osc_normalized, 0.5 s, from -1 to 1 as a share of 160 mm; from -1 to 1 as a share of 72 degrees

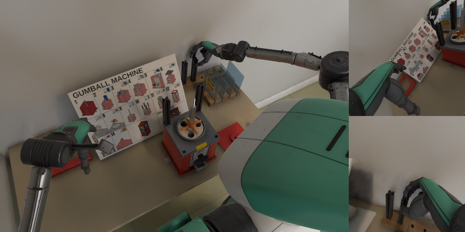R 712 -241 157, 29 48 -83, 96 -13 26, 31, tips 15 24 124, 24 70 125, 6 69 125, -10 41 66, -21 39 59. L 431 300 316, 0 0 -100, -91 42 0, 96, tips 15 16 121, 21 -108 123, 4 -110 123, -13 -111 119, -28 -108 100. Base. Camera 58 255 925, 48 -29 -83, -50 -86 1

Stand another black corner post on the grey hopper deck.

[0.000, 0.000, 0.000, 0.000, 0.000, 0.000, 0.77, 0.004, 0.053, 0.001, 0.001, -0.052, 0.002, 0.000, -0.053, 0.001, 0.000, 0.000, 0.000, 0.000, 0.000, 0.000, 0.000, 0.000, 0.000, 0.000, 0.000, 0.000, -1.00, 0.000, 0.000, 0.000, 0.000, 0.000, 0.000, 0.000, 0.000, 0.000, 0.000, 0.000, 0.000, 0.000, 0.000, 0.000, 0.000, 0.000, 0.000]
